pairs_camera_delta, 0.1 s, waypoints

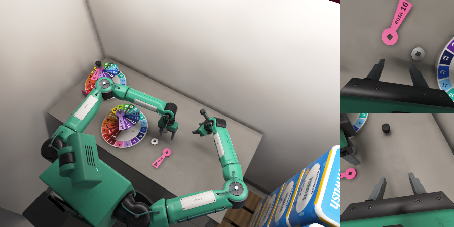R 162 88 1438, -41 14 90, 66 -64 40, 58. L -22 135 1457, -10 71 69, -92 -34 22, 64. Base. Camera 1371, -1 -54 -84

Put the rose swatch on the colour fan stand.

R: position x=+16 y=+3 z=+1 rotation rx=+0.0 ry=+0.3 rz=+0.0 | L: position x=-1 y=+50 z=-24 rotation rx=-0.2 ry=+0.6 rz=+0.8 | base forward=+0 left=-1 turn_left=+0.0
